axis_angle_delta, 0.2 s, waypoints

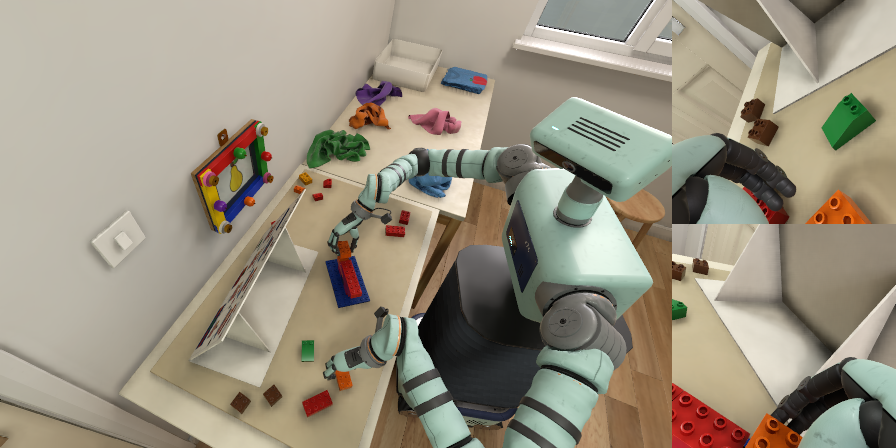R 542 -30 101, -13 31 -94, 93 37 0, 26, tips 13 21 104, 18 59 105, 3 60 105. L 505 283 60, 0 0 -100, -92 -39 0, 42, tips 13 -12 104, 18 -66 105, 3 -66 105. Base. Camera 539 528 868, 4 -65 -76, -99 -14 6

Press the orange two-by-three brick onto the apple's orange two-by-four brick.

right position: 0.0 0.0 -0.1; rotation: -0.25 -0.13 0.96 0.2; gripper: 1.2; thumb: 0.2 2.0 -0.6; index: 0.0 -1.2 -0.4; middle: 0.0 -0.8 -0.2
left position: 0.0 0.0 0.0; gripper: 4.1; thumb: 0.0 0.0 0.0; index: 0.0 -0.1 0.0; middle: 0.0 0.0 0.0
base: 0.0 0.0 0.0
